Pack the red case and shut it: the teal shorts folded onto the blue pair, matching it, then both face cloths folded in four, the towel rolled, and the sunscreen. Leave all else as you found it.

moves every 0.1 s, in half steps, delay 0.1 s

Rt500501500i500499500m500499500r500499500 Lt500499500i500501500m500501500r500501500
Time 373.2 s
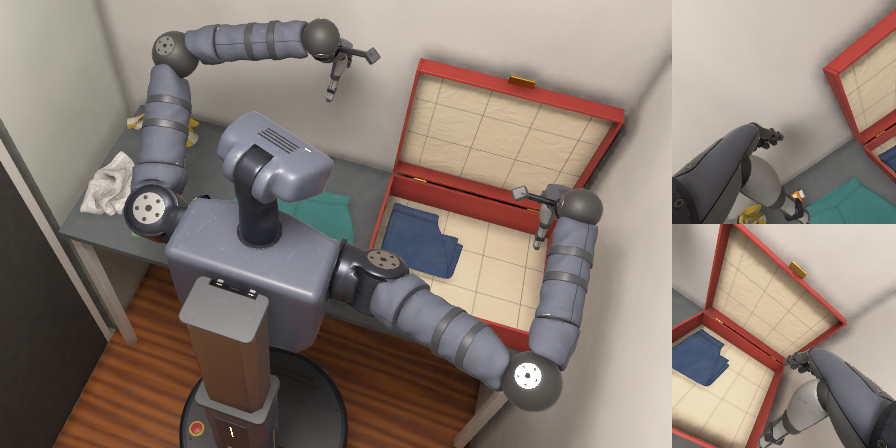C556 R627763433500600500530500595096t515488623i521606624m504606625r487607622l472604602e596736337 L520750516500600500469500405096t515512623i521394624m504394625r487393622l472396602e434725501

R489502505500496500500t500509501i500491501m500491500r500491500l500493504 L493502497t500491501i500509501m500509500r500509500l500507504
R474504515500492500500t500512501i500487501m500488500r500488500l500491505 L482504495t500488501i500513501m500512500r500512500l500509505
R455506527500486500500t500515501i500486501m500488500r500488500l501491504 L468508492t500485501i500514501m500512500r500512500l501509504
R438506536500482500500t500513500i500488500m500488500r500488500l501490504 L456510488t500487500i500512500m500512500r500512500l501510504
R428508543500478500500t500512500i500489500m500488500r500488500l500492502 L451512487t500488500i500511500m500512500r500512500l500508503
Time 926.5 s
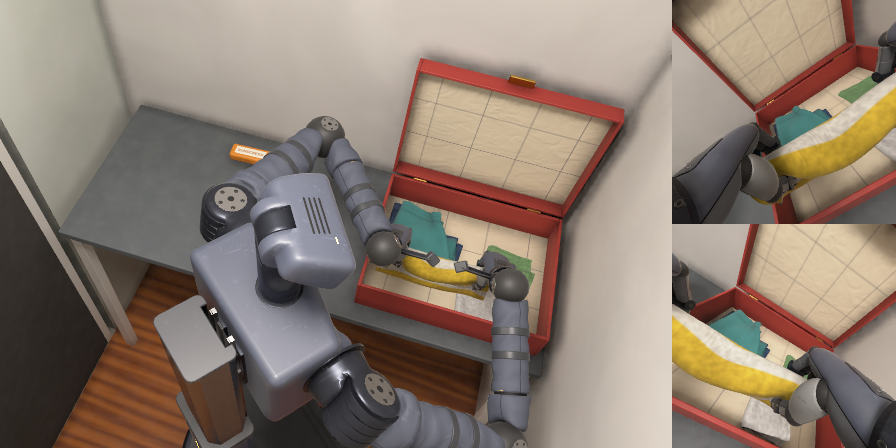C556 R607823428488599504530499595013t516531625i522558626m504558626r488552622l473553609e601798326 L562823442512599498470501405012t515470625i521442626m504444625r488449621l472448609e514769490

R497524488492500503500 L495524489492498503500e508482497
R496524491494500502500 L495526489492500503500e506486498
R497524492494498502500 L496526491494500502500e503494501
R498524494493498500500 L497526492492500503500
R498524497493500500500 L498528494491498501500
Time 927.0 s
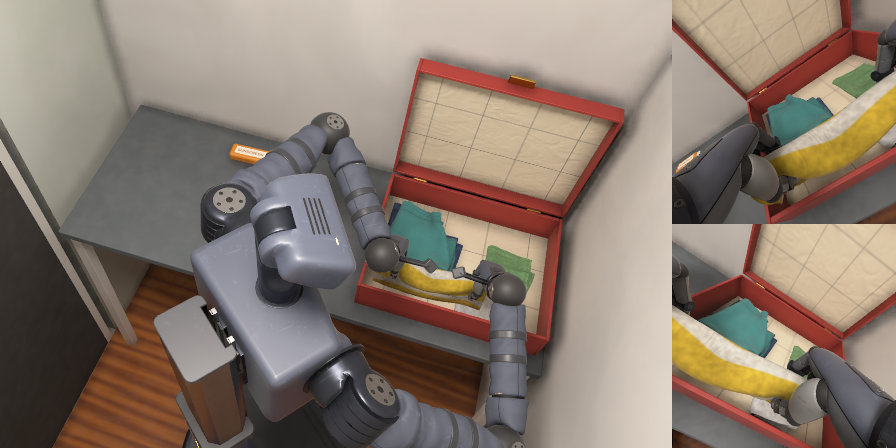C556 R607829425486599498529506595013t515530625i522558626m504558625r488552622l473553609e600799325 L561830438510599491471494405012t515470625i521443626m504444625r488449621l472448609e515767489

R499526498494500502500 L499528498494498502500
R500526500495498503500 L498528501494500502500
R501526502495500503500 L500530500
R499526503496500501500 L501530502496500501500
R499526503496500501500 L501528502496500501500
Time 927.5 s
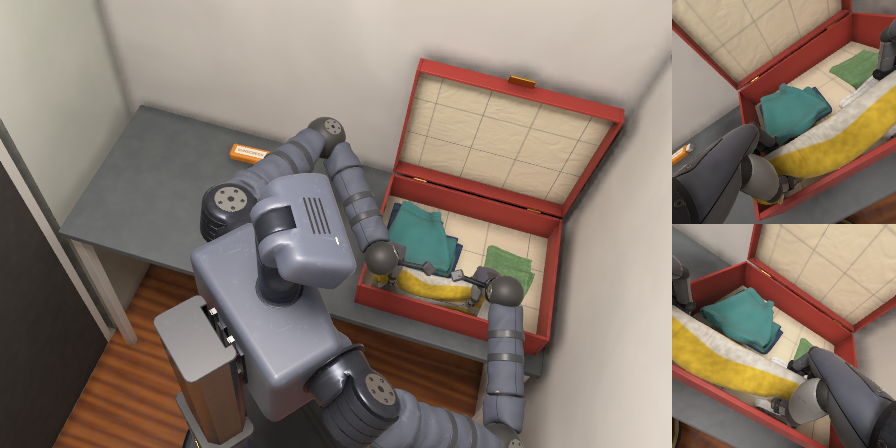C556 R607836424485599493529511595013t515530625i522558626m504558625r488552622l473553609e599800327 L561838438508599486471489405012t515470625i521443626m504444625r488450621l472448609e514771490

R501524502 L499526503496500501500
R504522507497500499500 L501524509
R503522512497500499500 L503524512498500501500
R505520518498500501500 L505524516
R506520520498500501500 L506524520498500501500
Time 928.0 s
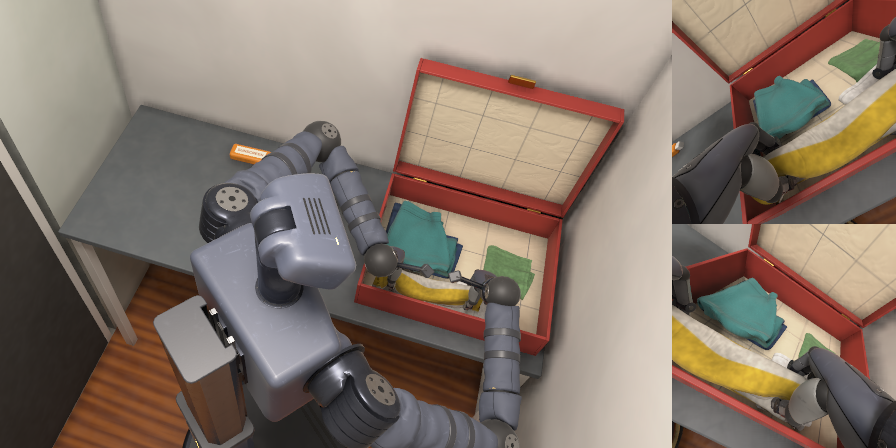C556 R607843426484598490529515595013t515530625i522558626m504558625r488552622l473553609e598803330 L561845440508598483472486405012t515470625i521443626m504444625r488450621l472448609e511776491

R507522517 L505524518
R504522514502500499500 L504524514
R503524512 L503524512502500499500
R503524512502500499500 L503524512
R504524509502500499500 L502526511502500499500
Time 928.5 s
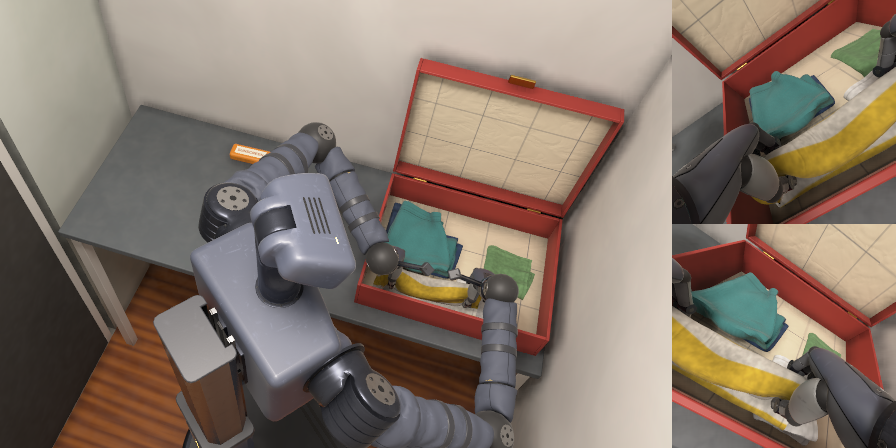C556 R608850431484598490528514595013t515530625i522558626m504558625r488552622l473553609e597805334 L563852444508598483471486405012t515470625i521443626m504444625r488450621l472448609e508778491

R503524508 L503526508
R502520506 L502522506
R499514503 L501516504
hold
R500502500
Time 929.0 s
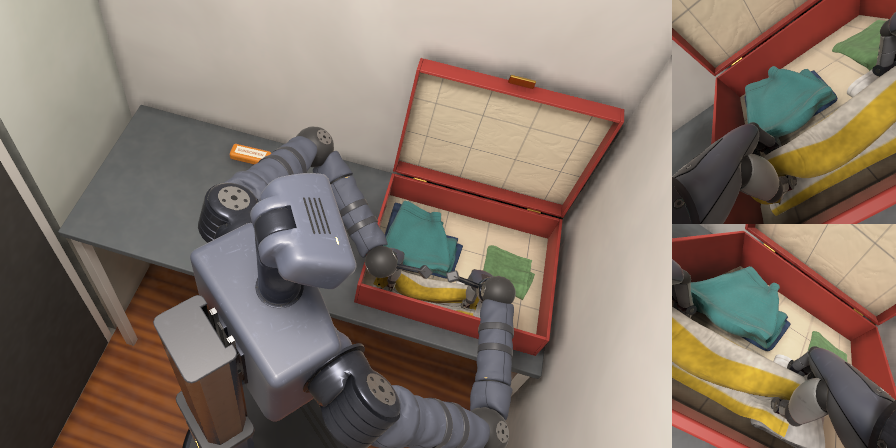C556 R609855432485598490529514595013t515530625i522558626m504558625r488552622l473553609e595806336 L563858446508598483471486405012t515470625i521443626m504444625r488450621l472448609e507781491

hold
hold
R502496503 L501496502
R502490506503500501500 L503490505503500501500
R504484509504500499500 L504484509504500499500
R505480511504500499500 L505480511504500499500
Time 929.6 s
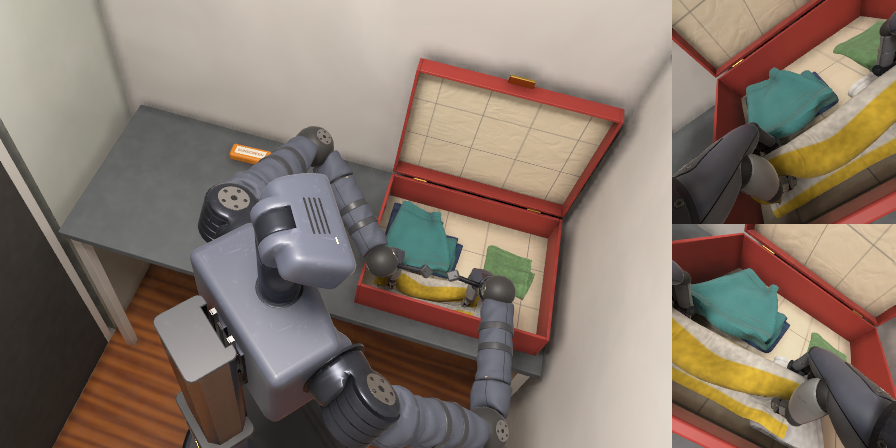C556 R609853434485599492529512595013t515530625i522558626m504558625r488552622l473553609e596806336 L564856447508599485471488405012t515470625i521443626m504444625r488450621l472448609e508780491

R504478514504500499500 L505478511
R503478512504500499500 L505478511503500498500
R503476512504500499500 L503478512506500498500
R502476511503500498500 L502478511
R503482508503500498500 L503482508502500499500
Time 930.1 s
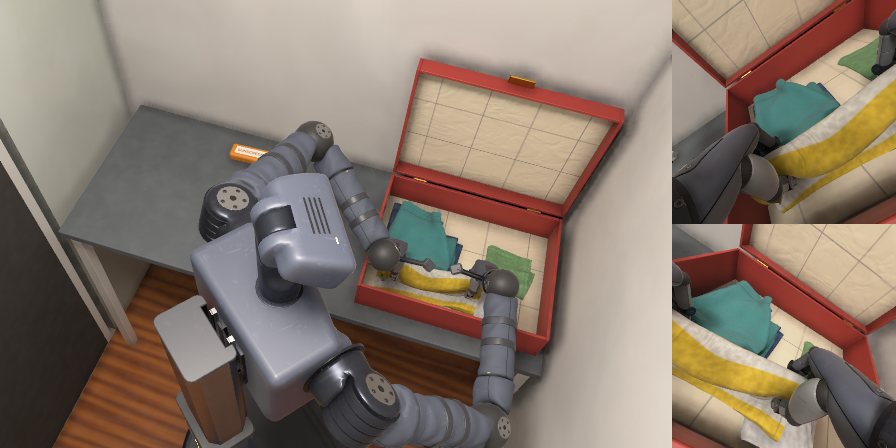C556 R611847437486599496529508595013t515531625i522558626m504558626r488552622l473553609e597804338 L565850450509599489471492405012t515470625i521443626m504444625r488449621l472448609e507777493

R502488506 L502488506502500499500
L501494504
R500498500
hold
hold
R500494500 L499492498e506490498
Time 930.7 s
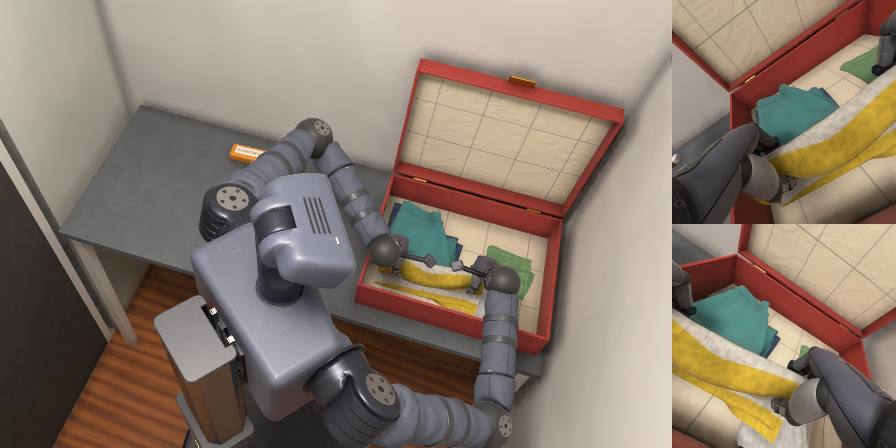C556 R611845438486599497529507596013t515531625i522558626m504558626r488552622l473553609e597804338 L565849451509599489471493405012t515470625i521443626m504444625r488449621l472448609e507776493

R500486500 L499484498
R501476497 L499476496
R498472494 L498472494
R497474492498500501500 L497472492
R498478489 L496474491
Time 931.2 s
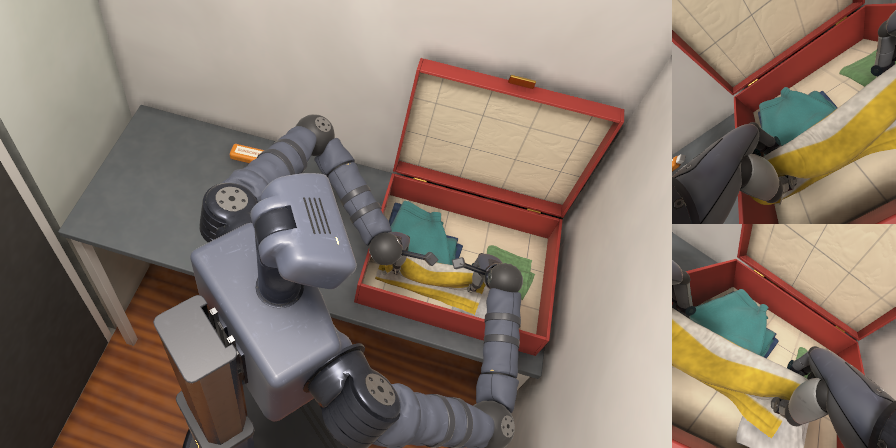C556 R611840437486599497529507596013t515531625i522558626m504558626r488552622l473553609e598802338 L565843450509599489471492405012t515470625i521443626m504444625r488449621l472448609e507772494

R498484489 L496482491498498501500
R497488488498500501500 L497488488
R495494484 L496494486
R493498483497500502500 L495498482497500499500
R492502477 L492500474496500501500
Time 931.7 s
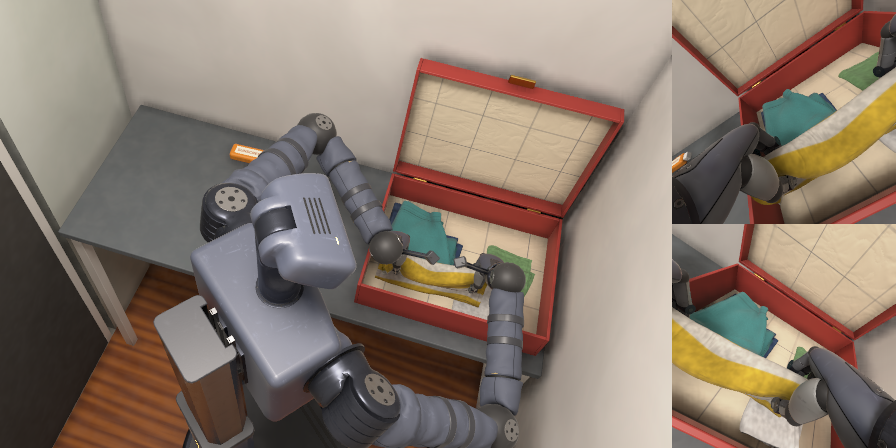C556 R610837433485599495529509595013t515531625i522558626m504558626r488552622l473553609e599801335 L564839447509599489472491404012t515470625i521443626m504444625r488449621l472448609e509772493

R491500472496500501500 L490500471
R491500468 L490500471497500502500e515502490
R490500471497500502500 L490500471
R492500477497500502500 L492502477496500501500
R495502484 L495504484
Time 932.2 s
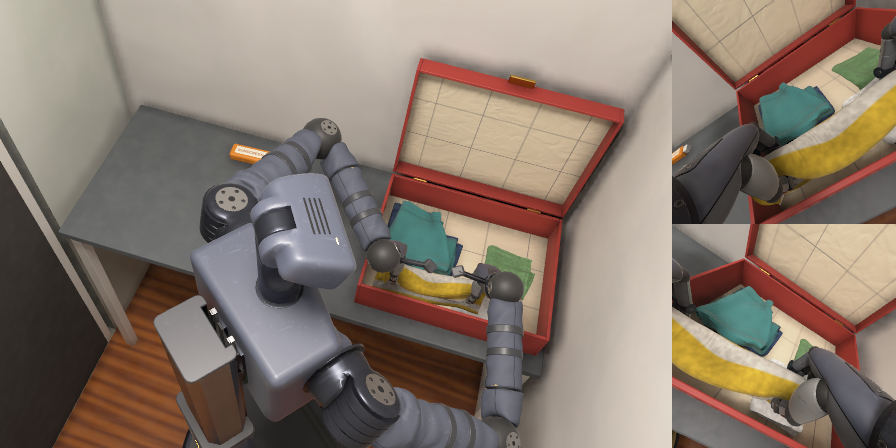C556 R607837426484598492529512595013t515531625i522558626m504558626r488552622l473553609e599801328 L561839439508599485472488405012t515470625i521443626m504444625r488450621l472448609e512774490

R496508493496498501500 L496508493497500502500
R500514500 L499514498
R502518503498500501500 L502520503498500501500
R502520506 L502522506
R502516511 L503518512
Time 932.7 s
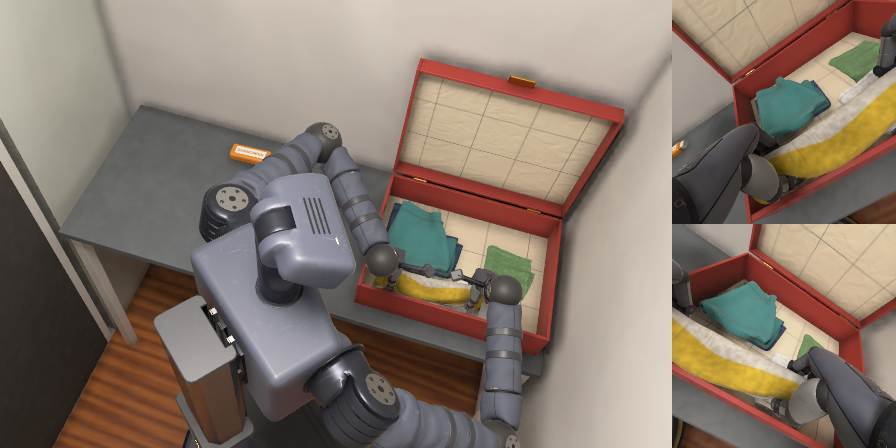C556 R607840425484598490528515595013t515530625i522558626m504558626r488552622l473553609e599802328 L561843438507598483472486405012t515470625i521443626m504444625r488449621l472448609e512776490

R505510516502500499500 L504514517502500499500
R507508522 L507510522
R508508523503500498500 L508508523503500498500
R507508524e501498516 L508508523
R508508523504500499500 L505510523503500498500
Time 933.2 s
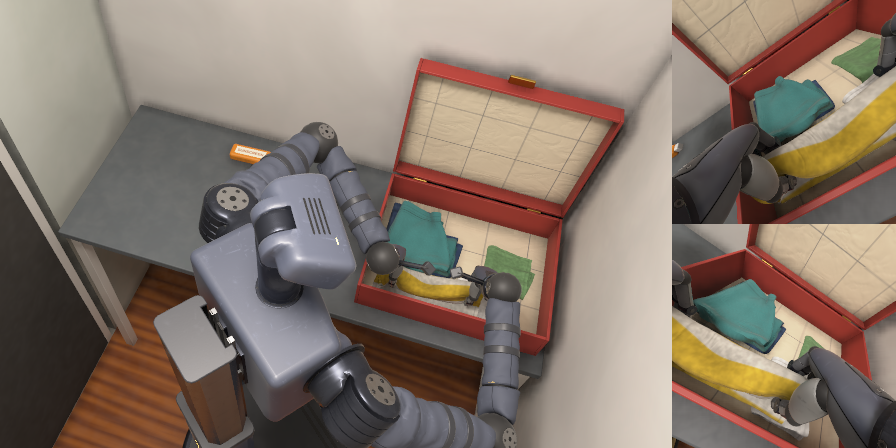C556 R608843430485598491528513595013t515530625i522558626m504558626r488552622l473553609e598803333 L563847443508599485472488405012t515470625i521443626m504444625r488449621l472448609e509777492

R507508522504500499500 L505510523504500499500e496492505
R506510520506500498500 L507510522504500499500
R506510520 L508508519504500499500
R506508520504500499500 L506508520506500498500
R507506517503500498500 L504506517
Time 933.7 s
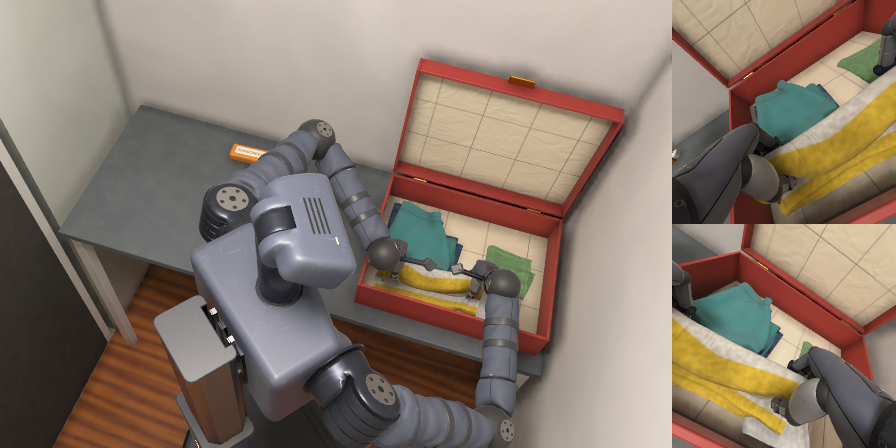C556 R610846436485599495528509596013t515531625i522558626m504558626r488552622l473553609e597804337 L565849449509599489472492404012t515470625i521443626m504444625r488449621l472448609e508776492

R505504511503500498500 L502506511502500499500
R502502506 L502504506
L501500502
hold
hold
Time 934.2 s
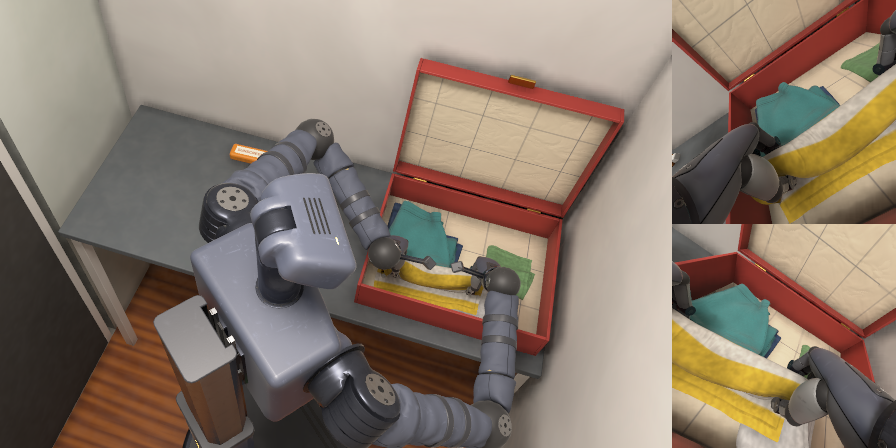C556 R611847438486599497528507596013t515531625i522558626m504558626r488552622l473553609e597804338 L565850452510599490472493404012t515470625i521443626m504444625r488449621l472448609e507776493

R499504498 L499504498
R498508497498500501500 L499508496
R498514494497500502500 L498514494498500501500
R497518492496500501500 L498516494496500501500
R496518491496502501500 L497516492496502501500
R496514491 L496514491496502501500
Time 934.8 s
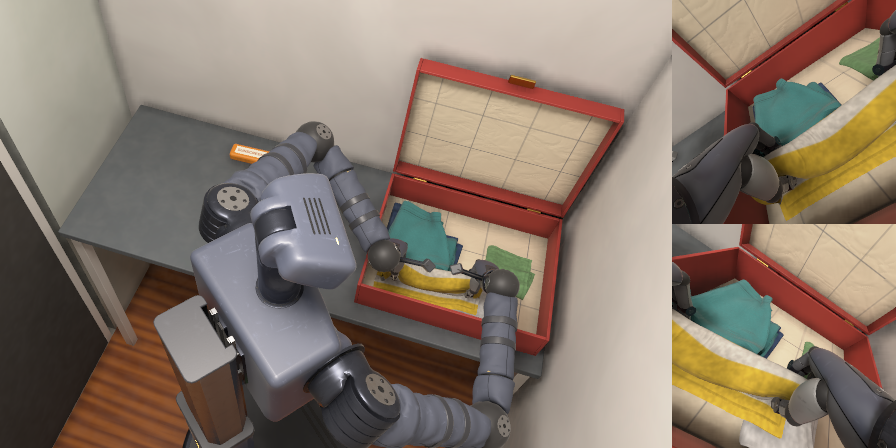C556 R611850437486599494528509595013t515531625i522558626m504558626r488552622l473553609e596805338 L565853450509599488472491404012t515470625i521443626m504444625r488449621l472448609e507778492

R495514489497500502500 L495514489496500501500
R496514486 L496514486497500502500
R496512483496500501500 L496512483497500502500
R495510484 L495512484
R496508486 L495508489497500499500
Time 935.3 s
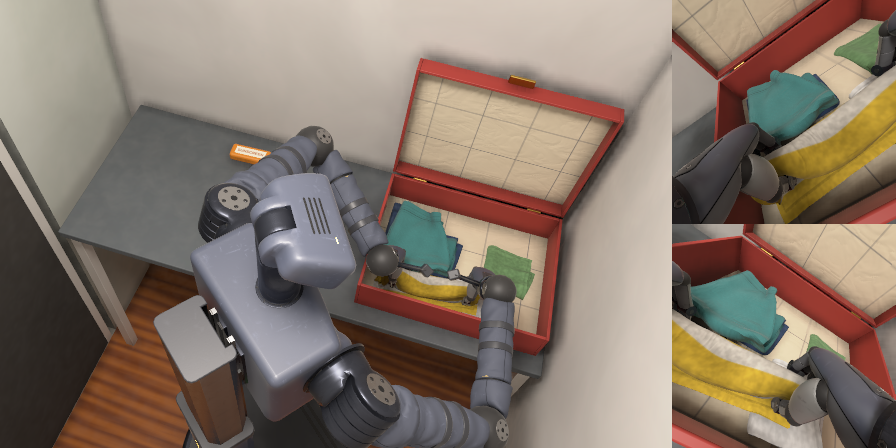C556 R609854433485598492529513595013t515531625i522558626m504558626r488552622l473553609e596806336 L564857447508599485471488405012t515470625i521443626m504444625r488449621l472448609e508781491

R496506491498500501500 L496506491e505500497
R499504496 L498502494498500501500
hold
hold
hold
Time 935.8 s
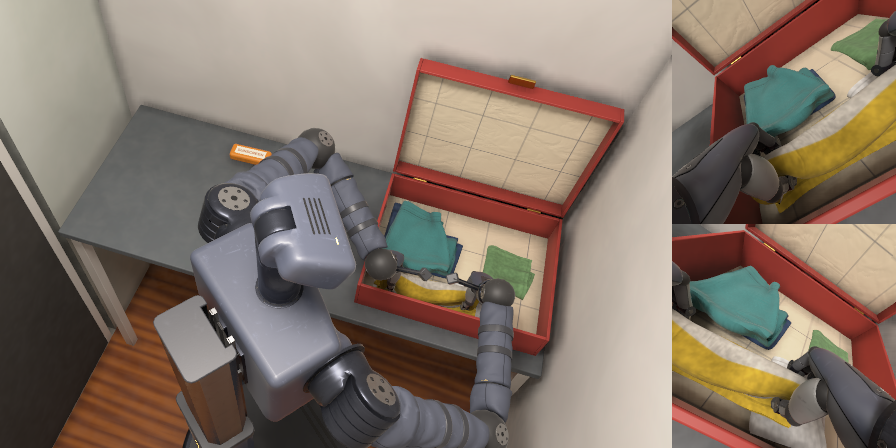C556 R609855431484598491529513595013t515531625i522558626m504558625r488552622l473553609e595807335 L563858445508598483471486405012t515470625i521443626m504444625r488449621l472448609e508781490

R499500498
R499500498497500499500t499497501i500506501m500506501r499508501l498508502 Lt500503500i500494501m500493501r499492502l498491502
R499500498t499485501i500518501m500517501r499522501l497519503 Lt500514500i500482501m500480501r499478502l498478503
Rt500478500i499525500m500521500r500532500l499528501 L498500501498498501500t500521500i500474500m500477501r500468500l500468501
R499498498498498501500t500481499i499520499m500521499l501525498 Lt500518499m500477499r501476499l502477499
Ri500512499m500515499l502514498 Li500486499l502486497
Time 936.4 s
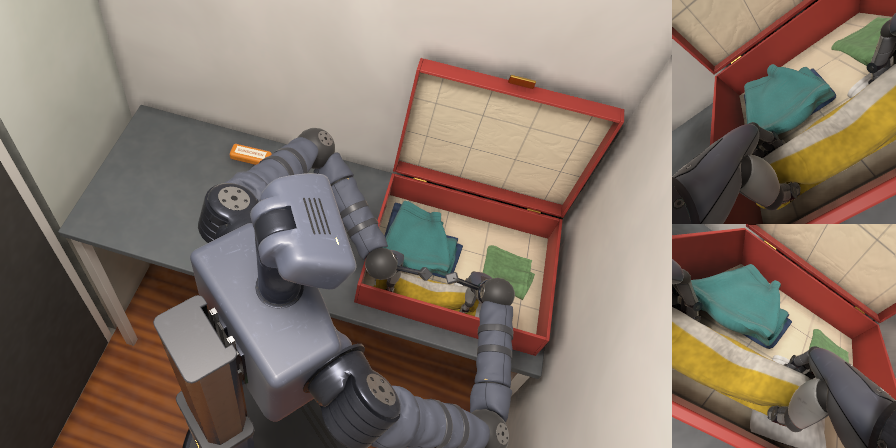C556 R609855431484598489528515595054t515511625i521581626m504579626r487582623l471581611e596806335 L563858445507598483472485405054t515489625i521419626m504421626r487420623l471418611e508781491

Ri500505499m500507499r500505499l502508498 Li500494499r500493499l501493498
R500500500498500501500 L499498498497500499500l500493498
R500498500 Ll500496499
L500498500498500501500l500498499
R500498500497500499500
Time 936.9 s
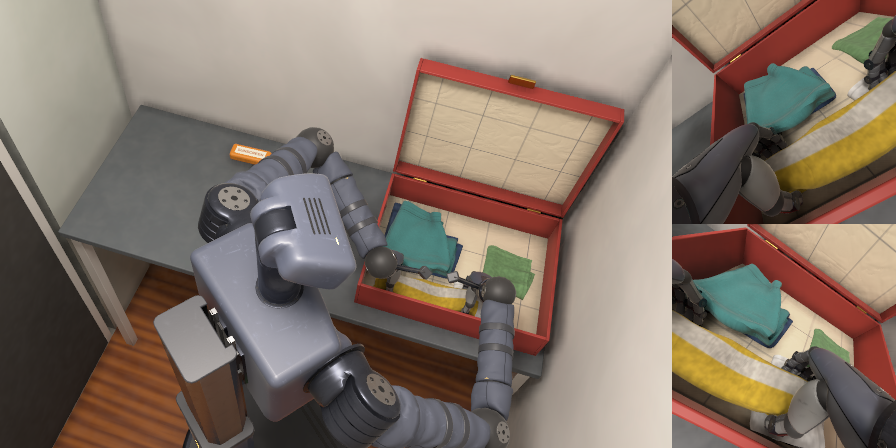C556 R608854431484598488528516595065t515507625i521586625m504586625r487587622l473589609e596806335 L563858445507598481472484405064t514493624i521413625m504414625r488413622l473412610e508781491

R500498500
L500498500498500501500
R500496500 L500496500l499497499
R500496500498500501500 L500496500497500499500
R500496500 L500496500
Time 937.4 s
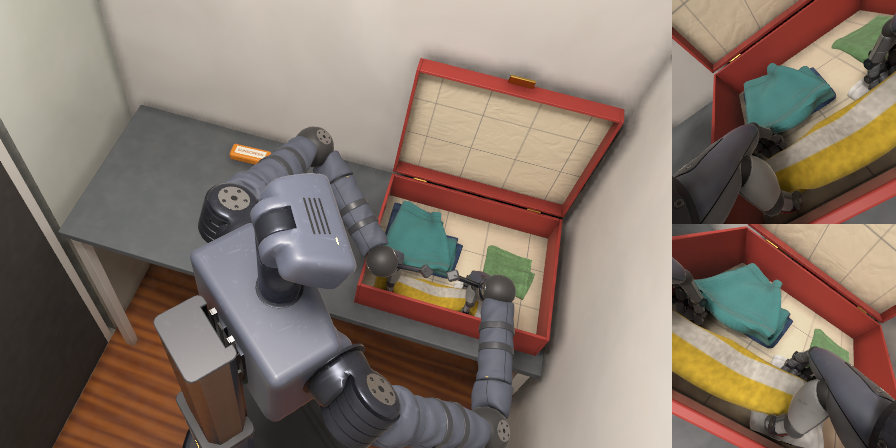C556 R609854431483598486528518594065t515507625i521586625m504586625r487587622l473589609e596805336 L563857445507598480472483406065t514493624i521413625m504414625r488413622l473414610e507781491

L500496500l500497499
R500496500498500501500 L500496500498500501500
R500496500 L500496500
R501496502 L500496500
hold
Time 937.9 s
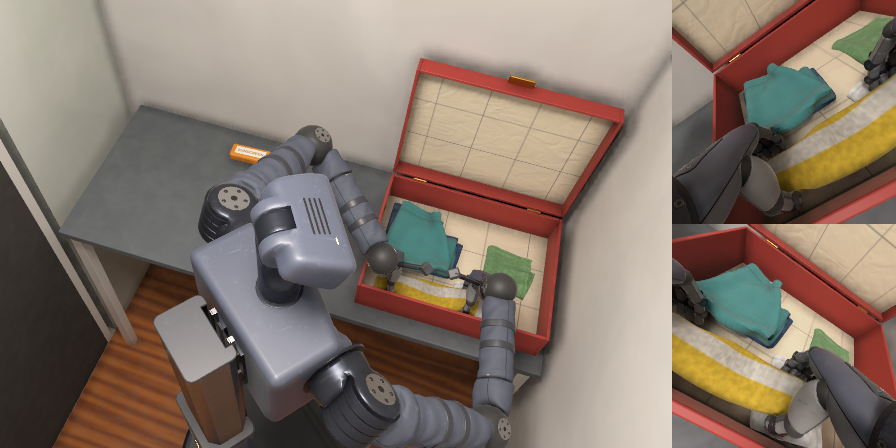C556 R608853431483597485528519594065t515507624i521586625m504586625r487587622l473589609e596805337 L563856445506598479472482406065t514493624i521413625m504414625r488413622l474414610e507780492

hold
hold
R500494500 L500494500
R500488500 L501486502
R500480500 L501478502
R500476500 L500474500
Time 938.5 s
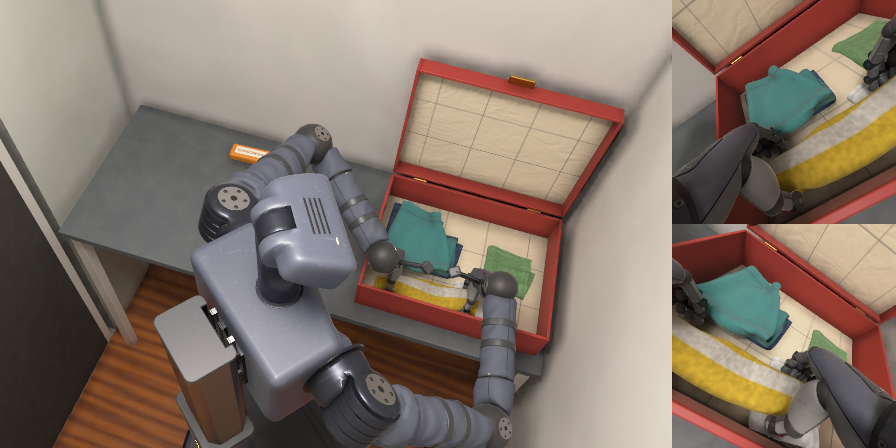C556 R609850431483597485528519594065t515507625i521586625m504586625r487587622l473589609e597804337 L563853445506598479472481406065t514493624i521413625m504414625r488413622l474414610e507779492

R500474500 L500472500498502501500
R500474500499502498500 L500472500
R500472500 L500472500500500500500e502482503
R500472500502500499500 L500470500502500499500e505476504
R500474500504500499500 L500472500503500498500
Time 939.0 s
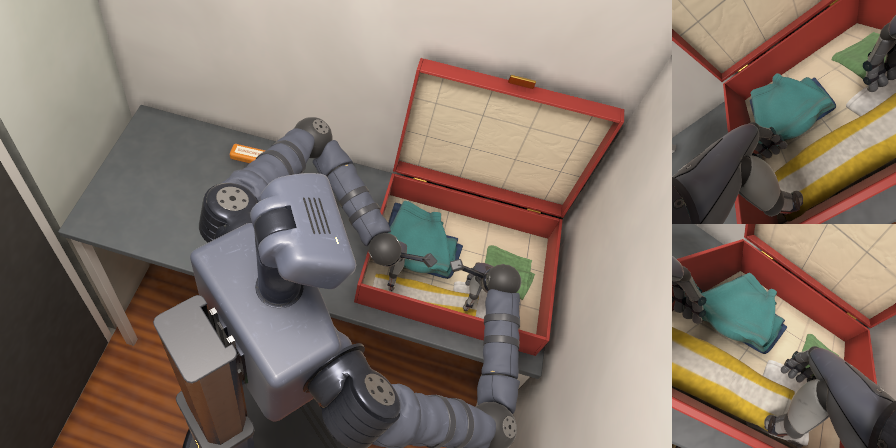C556 R609844431484598485529519594065t515507625i521586625m504586625r487587622l473589609e598802337 L563846445506597479472481406065t514493624i521413625m504413625r487413622l474414610e506776494

R499474498504500499500 L500472500506500498500
R499474498504500499500 L499472498506500498500
R500474500506500498500 L499470498506500498500
R502474499506500498500 L500472500506500498500
R500476500506500498500 L500474500504500499500
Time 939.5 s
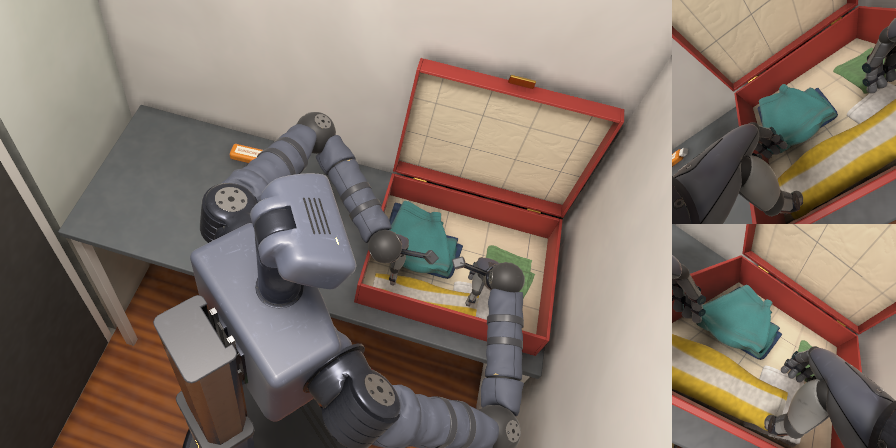C556 R609836431485598491529513595065t515507624i521586625m504586625r487587622l473589609e600800335 L563838445508598484471487405065t514493624i521413625m504413625r487413622l474414610e508771494

R500480500 L502478499504500499500
R500486500502500499500 L502484499
L500492500
R500498500
hold
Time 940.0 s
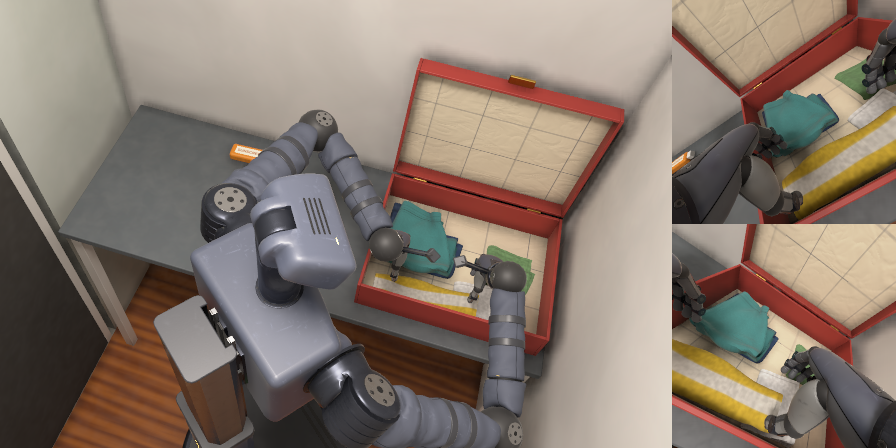C556 R609833431486599493529511595065t515507625i521586625m504586625r487587622l473589609e600800334 L563834445508599486471489405065t514493624i521413625m504413625r487413622l474414610e509769493

hold
R501484497504500499500t500505500i500496500m500496500r500496500l500496500 L496486512503500501500t501503500i500497500m500497500r500497500l499494498
R502464492508500497500t500513500i500488500m500488500r500488500l500488500 L493470526504498499500t501507500i500493500m500493500r500493500l499491497
R502446489511502495500i500488500m500488500r500488500l500489500 L487456542507498500500l499491497e473464520
R501436487514502493500t500511500i500488500m500488500r500488500l500490500 L481452555508498502500e462456525
R504440488513500494500t500502500i500498500m500499500r500495500l500495500 L477468563507498503500
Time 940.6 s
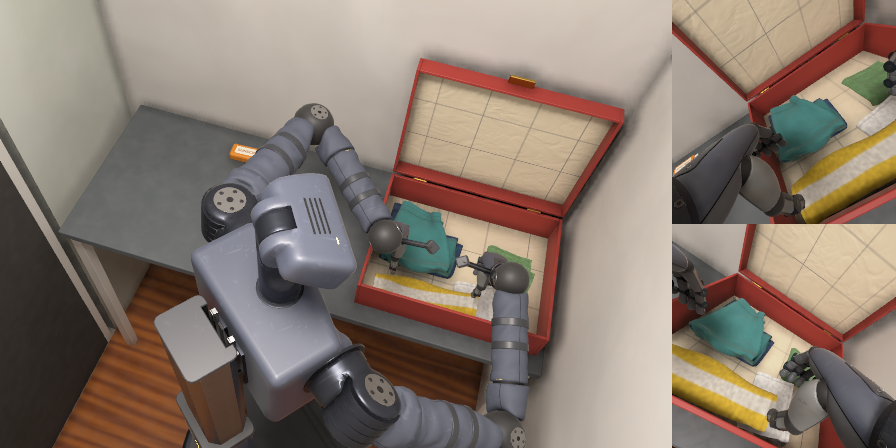C556 R609824430488599500530504595042t515518625i521575625m504575625r487575622l473577609e602797330 L561827452508599490472493404077t515499624i521407625m504407625r487407622l473406608e503762498

R505450489511500495500t501513497i500493498m500497499r500496500l500496500 L476488566505500504500
R504456492511500495500t500500499i500499500m501500500r500499500 L474500573505502504500
R504458492511500495500t501509498i500494499m500496500 L471502576504502502500
R506462491509500496500t500497501i500501501m500498501 L468504579504502502500e425484521
R506464491508500494500t500504500i500498500m500499500e506486484 L468504579504502502500
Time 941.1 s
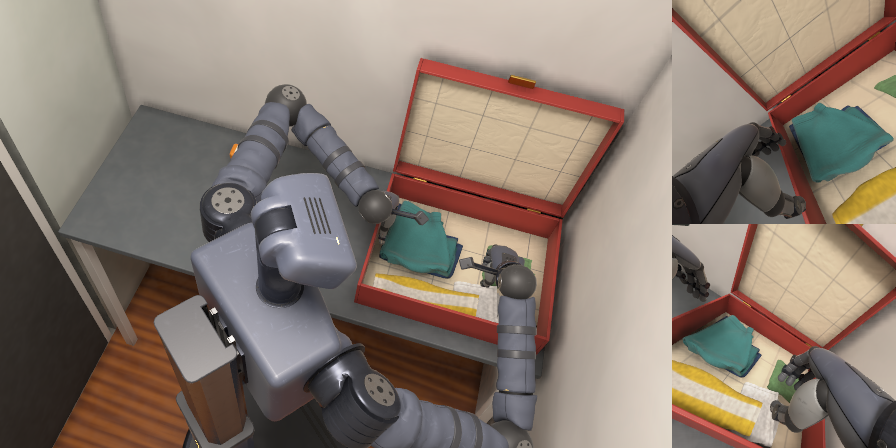C556 R611811427494599511530492595027t515527623i521568625m504571625r487571622l473572609e603795325 L554825472505600494472496404078t515500624i521406625m504407625r487406622l472405607e484758504

R506466491508500494500t501511498i500494499m500497499e505486482 L466504580504500502500
R504468492509500496500t500497501i500501500m500500501 L462506580504500502500
R503472493509500496500m500500501 L458506578503502505500
R504474492510500493500 L456506575
R506474494510500493500 L455508570504500502500
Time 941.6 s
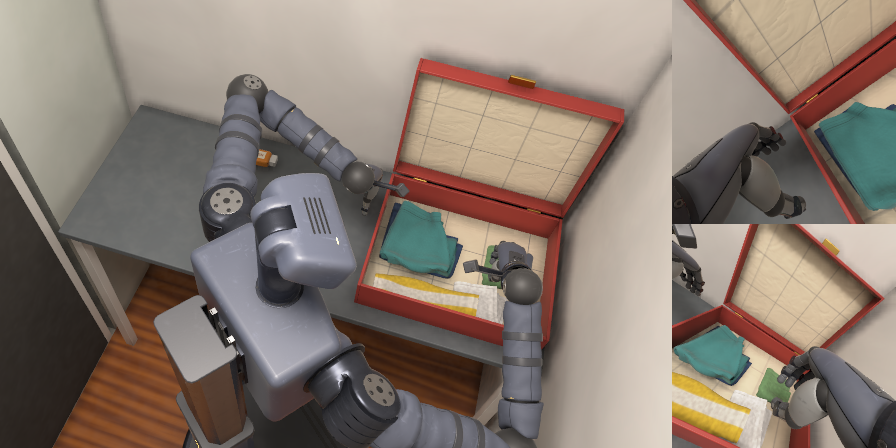C556 R612802426499598519530482594029t515526624i521569625m504570626r487571622l473572609e603792320 L543826493502600497470498405078t515500624i521406625m504407625r487406622l472405607e462757506

R504476495509500496500 L452508565504502502500
R502478496509500496500 L449508557504502502500
R503480498508502494500 L448508551504500502500
R503480498507502496500 L445508548504498502500
R503480498 L443508547
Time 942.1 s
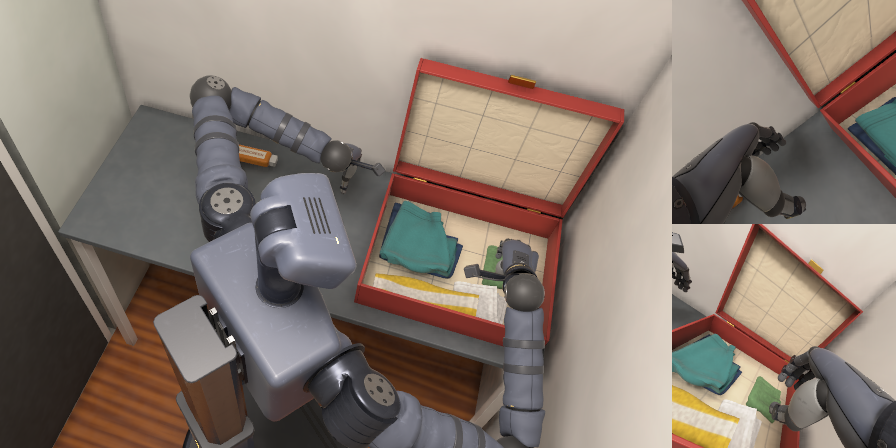C556 R614796425504596528529473592031t515524624i521569625m504570626r487571622l473572609e603792318 L529828510500600500470500405078t515500624i521406625m504407625r487406622l472405607e444758503

R503480498503500498500 L440510547503498501500
R503480498505500497500 L439512545503496501500
R503480498505500497500 L439512545503498501500
R503480498505500497500 L437512546503498501500
R503482498505500497500 L436514545503498501500
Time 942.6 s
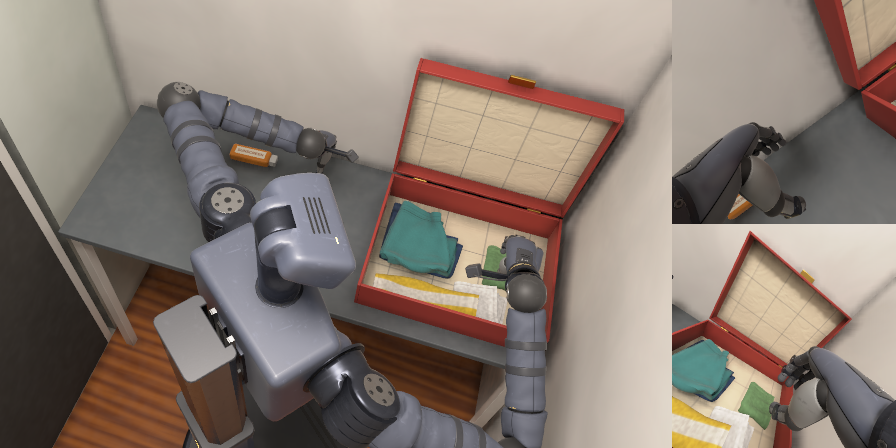C556 R615790424506595532528468590031t515524624i521569625m504570626r487571622l473572609e604790317 L513831523499600503471502404078t515500624i521406625m504407625r487406622l472405607e427758496

R503484498503502498500 L433516544503498501500
R502484499503502498500 L430516543503498501500
R502484499505500497500 L429516542503498501500e455502465
R502486499505500497500 L428516540503498501500e458504465
R501488497505500497500 L427516538503496501500e461500466
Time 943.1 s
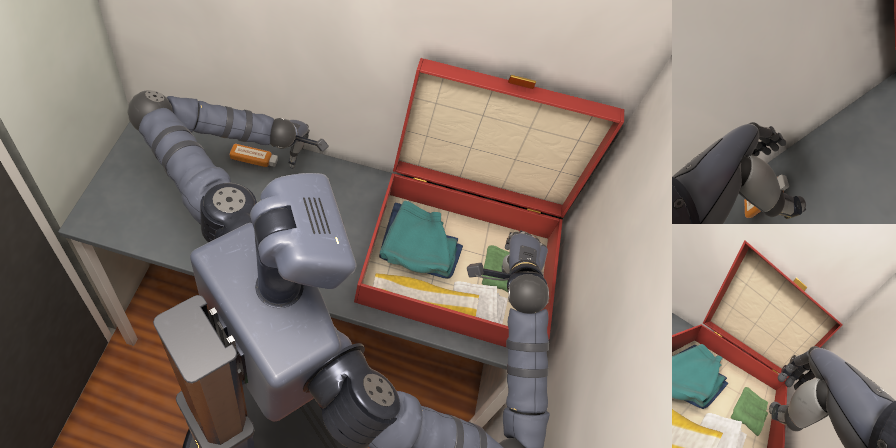C556 R616786424509593536528463589031t515524624i521569625m504570626r487571622l473572609e604790316 L494836535498600505473504404078t515500624i521406625m504407625r487406622l472405607e414758488

R502488499505500497500 L423518536503496501500e462498465
R502490499503500498500 L422518535503498501500e466500467
R500490500503502498500 L419520534504498502500
R500492500505502497500 L421520533
R499494498 L434516524
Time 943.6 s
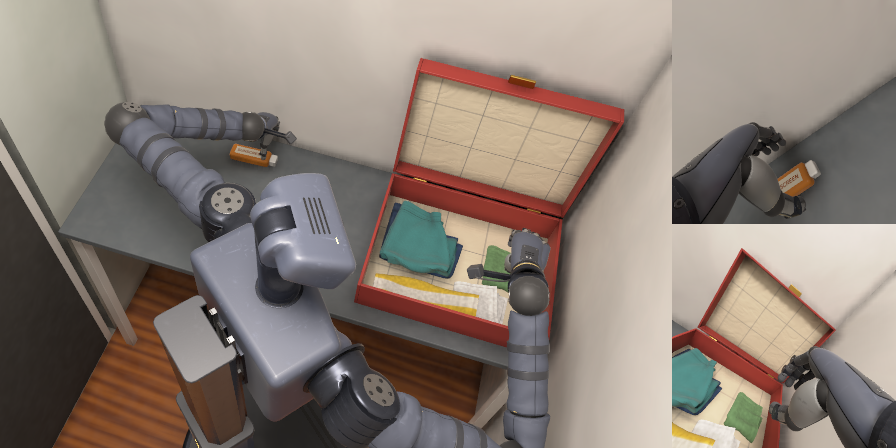C556 R616782424512591539528459587031t515524624i521569625m504570626r487571622l473572609e604790315 L472841544497600507476507403078t515500624i521406625m504407625r487406622l472405607e405757479

R501496497502500499500 L453510516501498502500
R502498499502500499500 L477504508
hold
L500500500
hold
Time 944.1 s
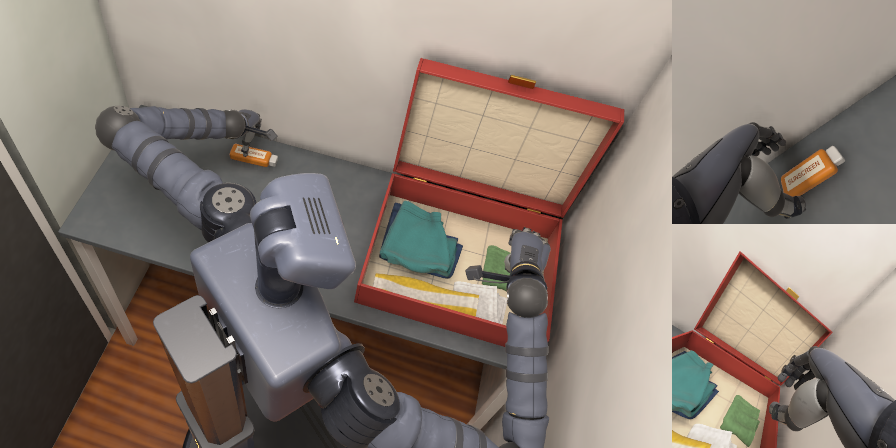C556 R616782424513590541527457586031t515524624i521569625m504570626r487571622l473572609e604790315 L464843548496600508476507403078t515500624i521406625m504407625r487406622l472405607e403757477

L500502500
L501508502499500498500
L502518506
L501530509497500499500
L501540509494500499500
L500542507
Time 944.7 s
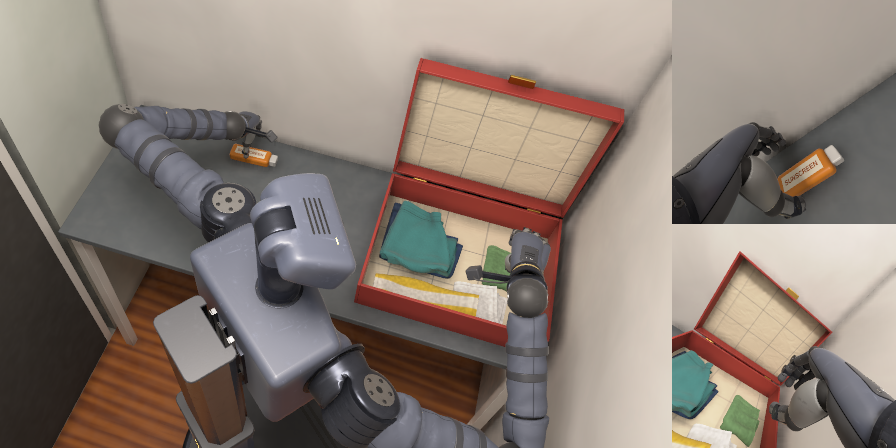C556 R616782424513590541527457586031t515524624i521569625m504570626r487571622l473572609e604790315 L464848549497600506476505403078t515500624i521406625m504407625r487406622l472405607e407757481

L499542506497498499500
L499542503
L500542500498500501500
L500534500498500501500
L500524500
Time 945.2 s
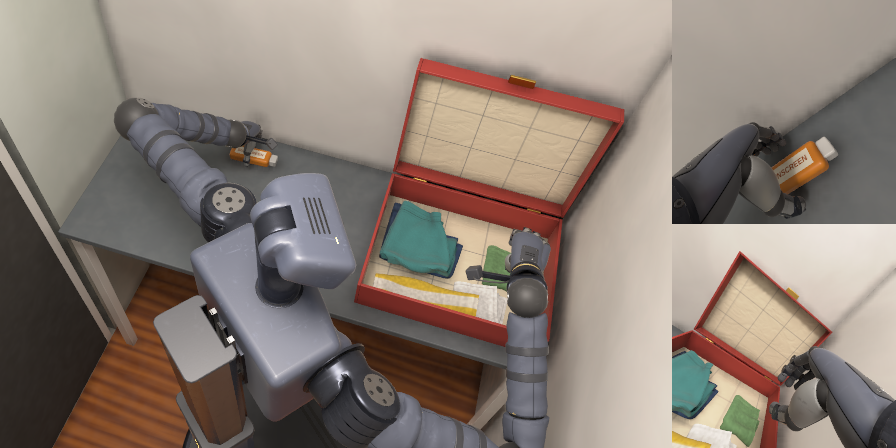C556 R616782424513590541527457586031t515524624i521569625m504570626r487571622l473572609e604790315 L464859550497600503477503403078t515500624i521406625m504407625r487406622l472405607e413759487

L500512500
L500504500
hold
hold
Lt500493500i500504500m500504500r500504500l500504501
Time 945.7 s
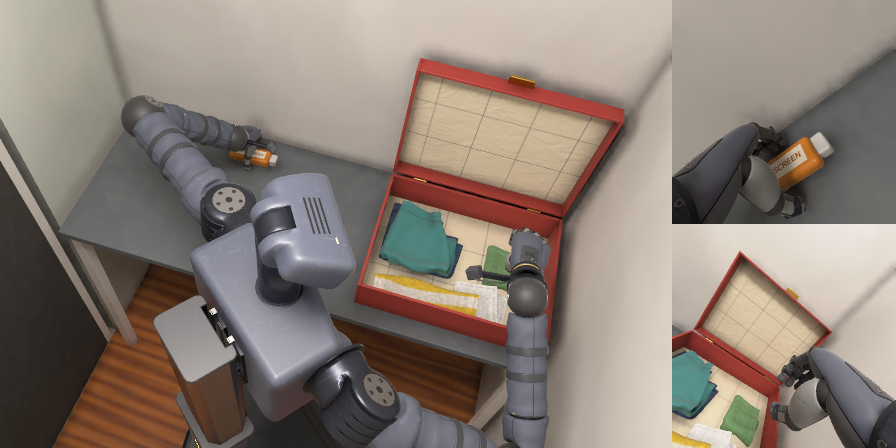C556 R616782424513590541527457586031t515524624i521569625m504570626r487571622l473572609e604790315 L464862550497600503477503403078t515500624i521406625m504407625r487406622l472405607e414759488

Lt500492500i500505500m500505500r500505500l500504502
Li500505500m500505500r500505500
Lt500494500i500505500m500505500r500505500l500509501
Lt500494500i500505500m500505500r500505500l500507501
Lt500494500i500505500m500505500r500505500l500506500
